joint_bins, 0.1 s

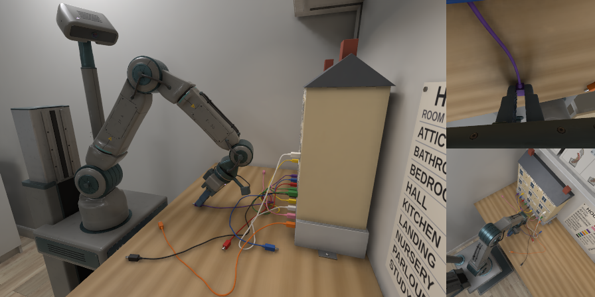R joints -14 27 -2 110 4 81 -165, 387 88 900, -61 -8 -79, -3 -99 13, 11. Torso joints 435. Base. Camera 680 -521 1268, -31 91 -26, 95 32 -2

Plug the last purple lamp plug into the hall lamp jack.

129 125 128 124 128 134 128 0 128 128 128 128
